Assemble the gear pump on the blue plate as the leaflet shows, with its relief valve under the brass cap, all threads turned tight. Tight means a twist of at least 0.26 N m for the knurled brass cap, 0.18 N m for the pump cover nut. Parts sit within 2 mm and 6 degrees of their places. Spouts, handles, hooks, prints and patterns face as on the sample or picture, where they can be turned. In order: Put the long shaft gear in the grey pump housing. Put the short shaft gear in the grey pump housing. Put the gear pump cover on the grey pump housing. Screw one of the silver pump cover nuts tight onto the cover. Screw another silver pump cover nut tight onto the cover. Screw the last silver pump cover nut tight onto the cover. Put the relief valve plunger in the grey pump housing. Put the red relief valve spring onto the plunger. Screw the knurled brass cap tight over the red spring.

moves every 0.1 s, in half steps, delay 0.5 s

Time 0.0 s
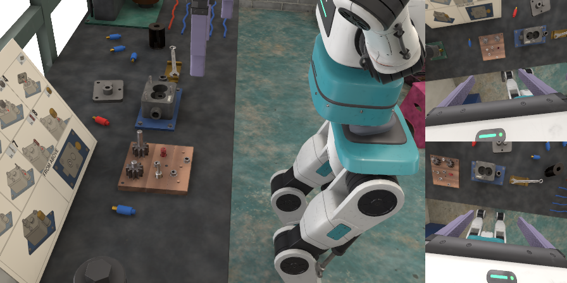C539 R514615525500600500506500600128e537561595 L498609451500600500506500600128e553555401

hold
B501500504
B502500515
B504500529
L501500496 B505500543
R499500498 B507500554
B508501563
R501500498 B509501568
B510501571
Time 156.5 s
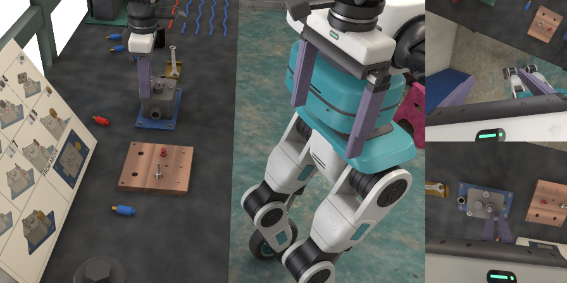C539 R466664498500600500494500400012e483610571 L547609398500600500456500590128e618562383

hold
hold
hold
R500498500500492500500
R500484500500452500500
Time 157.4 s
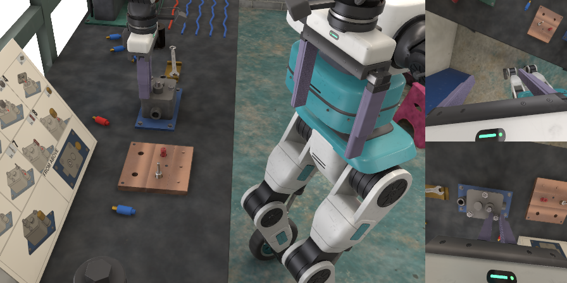C539 R466664498500600500495500400019e483610571 L547609398500600500456500590128e618562383

R500500500500388500500
R500500500500388500500
R500500500500388500500
R500500500500388500500
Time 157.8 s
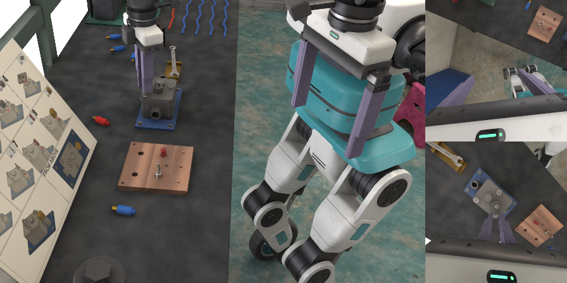C539 R466660498500600500565500424019e483608570 L547609398500600500456500590128e618562383

R500500500500386500500
R500500500500386500500
R500500500500388500500
R500500500500388500500
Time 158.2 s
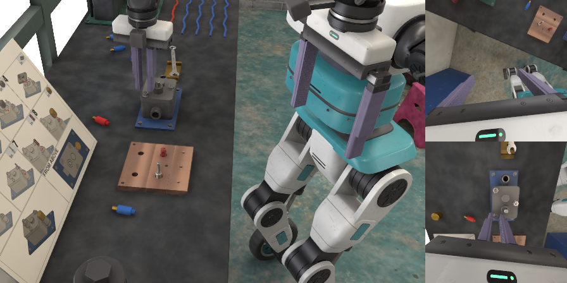C539 R466660498500600500600500500019e483608570 L547609398500600500456500590128e618562383

R500500500500388500500
R500500500500388500500
R498500499500388500500
R498500499500386500500e500494500
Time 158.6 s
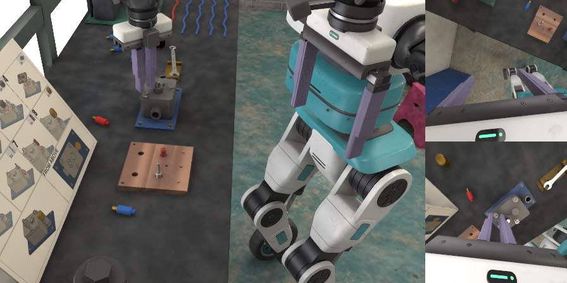C539 R466660498500600500565500576019e483607570 L547609398500600500456500590128e618562383

R500504500502388501500
R500518500502400501500
R500530500500418500481
R500520500500452500500
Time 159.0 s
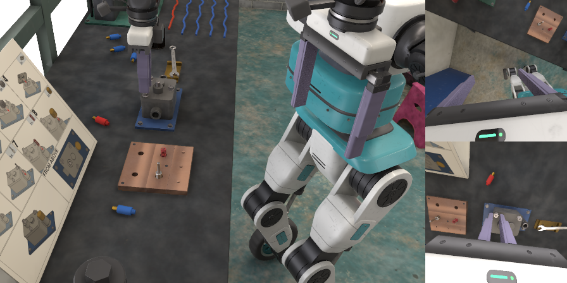C539 R466660498500600500485500599019e483607570 L547609398500600500456500590128e618562383

hold
hold
R500500500
hold
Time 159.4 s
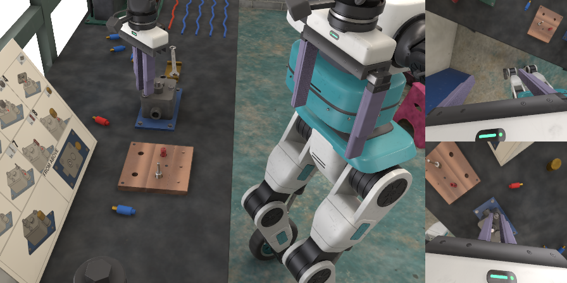C539 R465663498500600500421500561019e483608571 L547609398500600500456500590128e618561383

R500500500500508500500
R500500500500548500500
R500500500500592500500
R500500500500612500500
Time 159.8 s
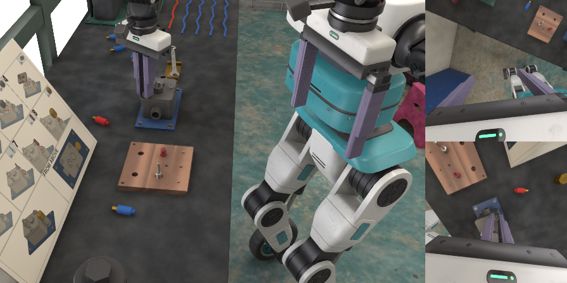C539 R466664498500600500417500556012e483608571 L547609398500600500456500590128e618561383

R500500500500614500500
R500500500500614500500
R500500500500616500500e501498504
R500500500500616500500
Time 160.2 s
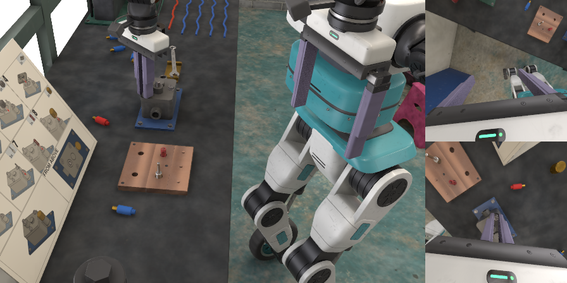C539 R466664498500600500442500582012e483609570 L547609398500600500456500590128e618561383

R500500500500614500500
R500500500500614500500
R500500500500614500500
R500500500500614500500
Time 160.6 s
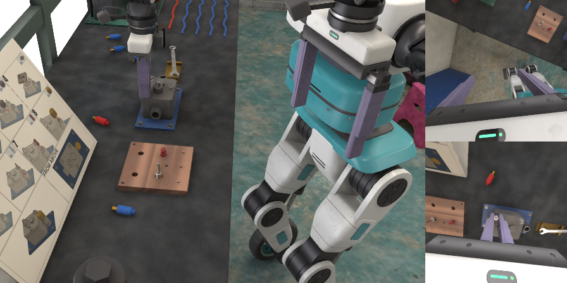C539 R466664498500600500526500596012e483609570 L547609398500600500456500590128e618561383

R500500500500616500500
R500500500500616500500
R500500500500614500500
R500500500500614500500
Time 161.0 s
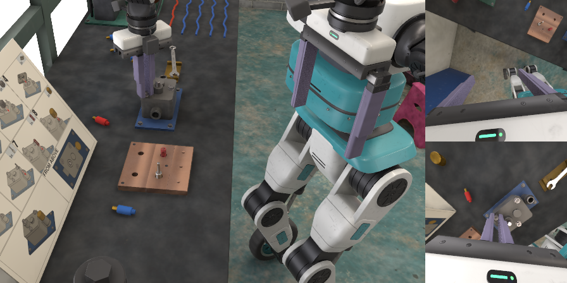C539 R466664498500600500591500542012e483610570 L547609398500600500456500590128e618561383

R500500500500614500500
R500500500500616500500e499496498
R500500500500610500500
R500500500500586500500
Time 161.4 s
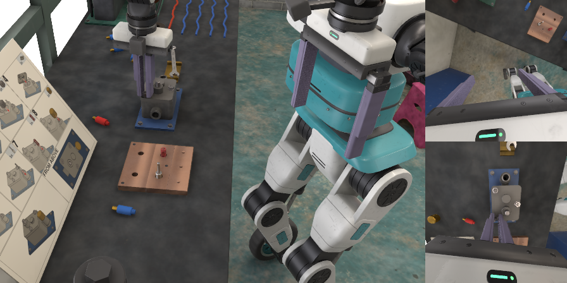C539 R466664498500600500590500456012e483611570 L547609398500600500456500590128e618561383

R500500500500562500500
R500500500500550500500
R500500500500544500500
R500500500500530500500
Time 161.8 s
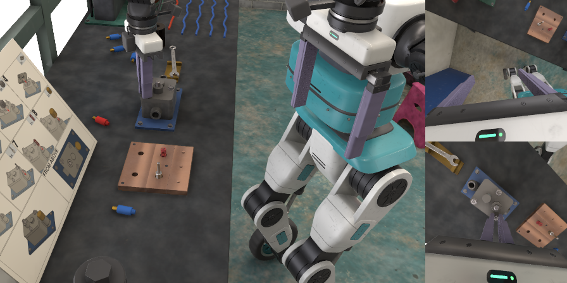C539 R466664498500600500526500403012e483611570 L547609398500600500456500590128e618562383

hold
hold
R500500500500502500510
R500500500500502500504
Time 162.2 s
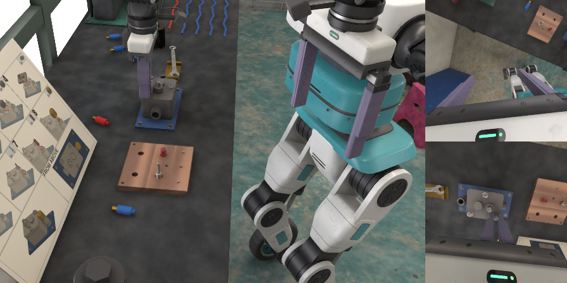C539 R466664498500600500487500401012e483611570 L547609398500600500456500590128e618562383

hold
hold
hold
hold
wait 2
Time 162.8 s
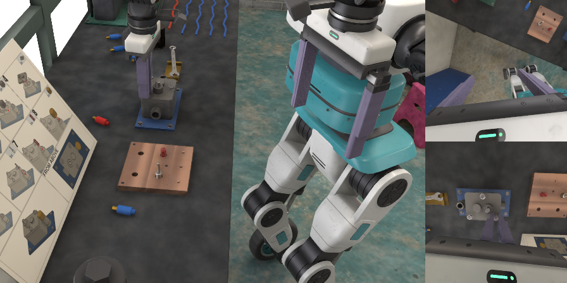C539 R466664498500600500482500402012e483612570 L547609398500600500456500590128e618562383

R500490500
R501476496500498500508
R504468476500490500500
R511468453500480500500e491466456
R516480428500470500500e491468433
